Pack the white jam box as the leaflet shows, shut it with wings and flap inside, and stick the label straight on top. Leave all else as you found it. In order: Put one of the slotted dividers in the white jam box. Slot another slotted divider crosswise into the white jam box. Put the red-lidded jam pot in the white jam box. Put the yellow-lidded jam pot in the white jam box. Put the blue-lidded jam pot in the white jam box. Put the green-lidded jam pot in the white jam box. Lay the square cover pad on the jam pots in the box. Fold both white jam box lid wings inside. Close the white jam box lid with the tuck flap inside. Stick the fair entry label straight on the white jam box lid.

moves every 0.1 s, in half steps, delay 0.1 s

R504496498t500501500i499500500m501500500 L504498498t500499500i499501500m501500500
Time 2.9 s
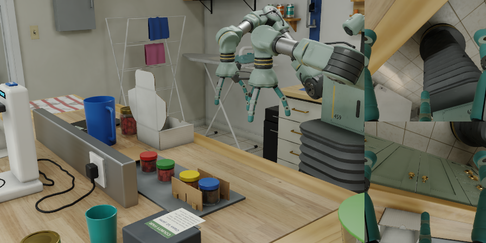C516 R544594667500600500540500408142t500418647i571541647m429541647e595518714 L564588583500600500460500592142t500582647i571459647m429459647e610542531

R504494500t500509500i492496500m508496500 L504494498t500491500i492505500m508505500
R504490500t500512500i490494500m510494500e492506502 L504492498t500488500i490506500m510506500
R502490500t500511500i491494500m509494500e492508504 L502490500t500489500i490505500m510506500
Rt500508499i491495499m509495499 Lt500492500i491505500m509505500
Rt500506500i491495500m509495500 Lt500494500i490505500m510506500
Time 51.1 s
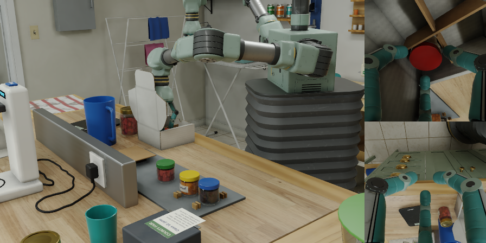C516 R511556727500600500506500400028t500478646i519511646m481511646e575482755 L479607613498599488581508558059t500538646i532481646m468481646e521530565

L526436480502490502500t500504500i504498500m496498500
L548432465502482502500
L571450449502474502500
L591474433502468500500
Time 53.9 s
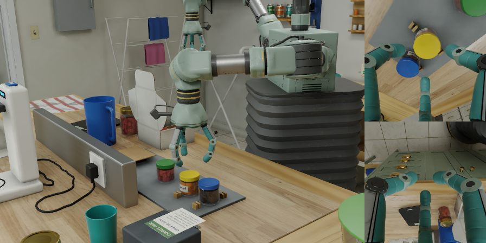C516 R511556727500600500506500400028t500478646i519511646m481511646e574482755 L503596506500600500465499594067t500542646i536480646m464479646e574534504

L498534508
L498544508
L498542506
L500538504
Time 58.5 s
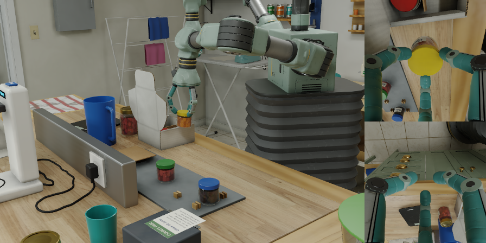C516 R511556727500600500506500400028t500478646i519511646m481511646e575482755 L498589600491600499555506583047t500532646i527485645m472484646e537521536

L411498585498536504500
L411498583500536504500
L417502577500532504500i488505496m513506496
L425508569500528504500
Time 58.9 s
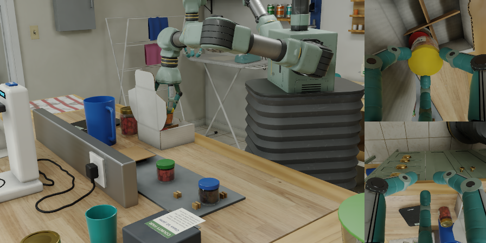C516 R511556727500600500506500400028t500478646i519511646m481511646e575482755 L482589616490599500572507569047t500532646i527485645m472484646e527521554

L439518553500522504500
L455524537500516504500
L476518520
hold
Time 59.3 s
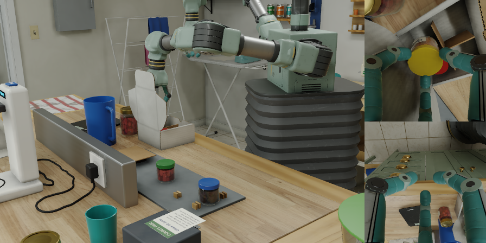C516 R511556728500600500506500400028t500478646i519511646m481511646e575482755 L471593625489599501581508559047t500532646i527484645m472484646e521525569

hold
hold
hold
L502498498
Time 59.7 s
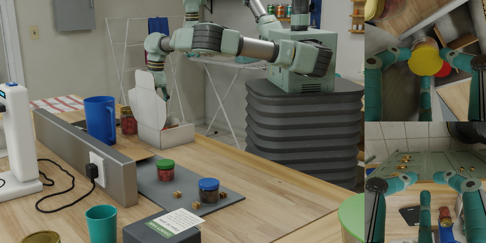C516 R511556727500600500506500400028t500478646i519511646m481511646e575482755 L470594626488599501581509558047t500532646i527484645m472484646e521526570

L502498498
L502498496
L502498494
hold
hold
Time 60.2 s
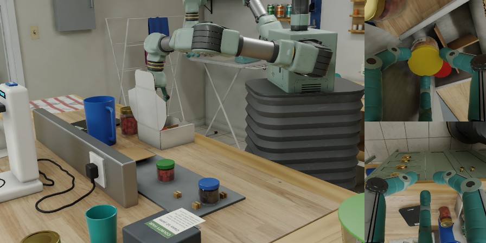C516 R511556727500600500506500400028t500478646i519511646m481511646e575482755 L470594626488599501581509558047t500532646i527484645m472484646e521526570

hold
L504516498
L504536498502500500500
L506550498
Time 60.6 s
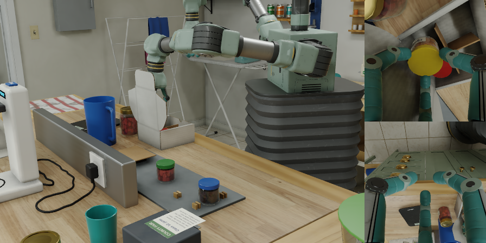C516 R511556727500600500506500400028t500478646i519511646m481511646e575482755 L470596626488599501581509558047t500532646i527484645m472484646e521527570

L504548498
L506542498
L506534498t500493498i491504498m510504497
L504518498t500498499i497501499m503501499
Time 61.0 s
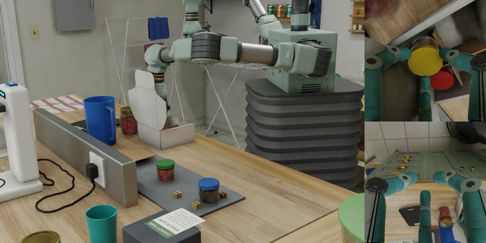C516 R511556727500600500506500400028t500478646i519511646m481511646e575482755 L470605625488599502581508558047t500532646i527484645m472484646e520532569

Lt500501500i501500500m499500500
L502498498t500502500i502499500m498499500
Lt500503500i502499500m497499500
Lt500503500i502498500
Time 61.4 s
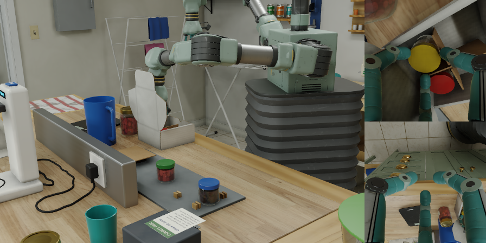C516 R511556727500600500506500400028t500478646i519511646m481511646e575482755 L470607625488599502581509558051t500533646i529483646m470483646e519534569

Lt500503500i503498500m498499500
Lt500502501
Lt500502501i502499501m499499501
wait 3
L512466492500498500500
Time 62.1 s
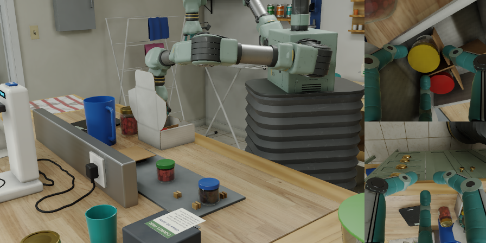C516 R511556727500600500506500400028t500478646i519511646m481511646e575482755 L470607625488599502581508558059t500538647i533481647m468481647e519534569

L524438482500494500500t500504500i503498500m496497500
L542428465500488500500i504498500
L561448449500480498500
L579472433502474496500
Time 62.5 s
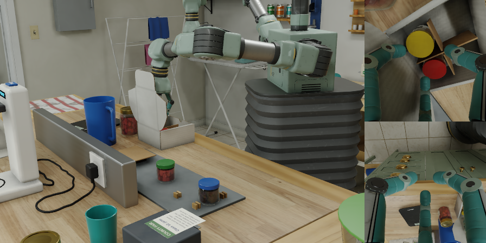C516 R511556728500600500506500400028t500478646i519511646m481511646e575482755 L475598622488599501578509562066t500541647i535480647m464479647e521528565

L591486423502470496500
L597496417502470496500
L597496417502470496500
L591498415502468496500
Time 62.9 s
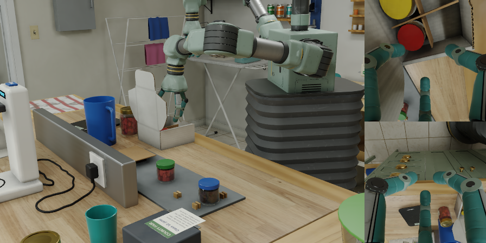C516 R511556727500600500506500400028t500478646i519511646m481511646e575482755 L491596608489599501565506575067t500541647i536479647m464479647e528525549

L581498411500468496500
L565498401500468496500
L549498393500468496500
L532498382502468496500
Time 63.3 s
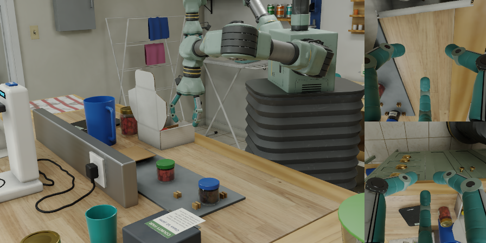C516 R511556727500600500506500400028t500478646i519511646m481511646e575482756 L504595591491600499549505587068t500541647i536479647m464479647e539525532

L522498378502468496500
L514498374502468496500
L514500374500468496500
L514498374500468496500
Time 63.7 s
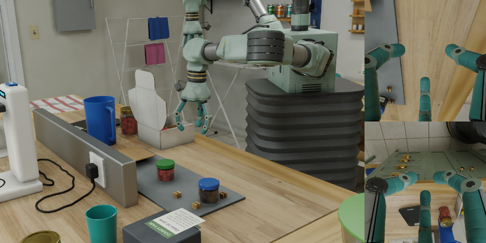C516 R511556727500600500506500400028t500478646i519511646m481511646e575482755 L508596569494600500530502595068t500541647i536479647m464479647e554527517

L514498376500470498500
L514498376500468498500
L514498376500468498500
L514498374500468496500
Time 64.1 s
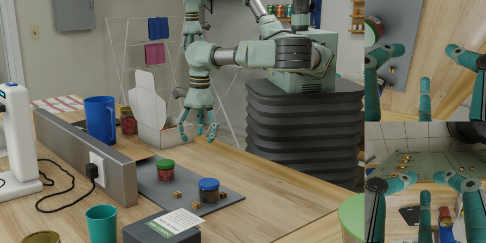C516 R511556727500600500506500400028t500478646i519511646m481511646e575482755 L510596546495600499511501599068t500541647i536479647m464479647e568531507

L514498374500468496500
L512498376500468498500
L512498376500468498500
L514498376500470498500
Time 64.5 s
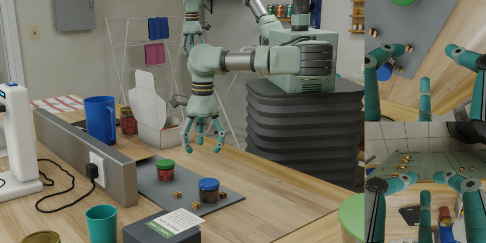C516 R511556727500600500506500400028t500478646i519511646m481511646e574482755 L512596523497600500491500600068t500541647i536479647m464479647e579534502

L514496376500470496500
L514496376500468498500
L512496384500470498500
L511498420500480498500
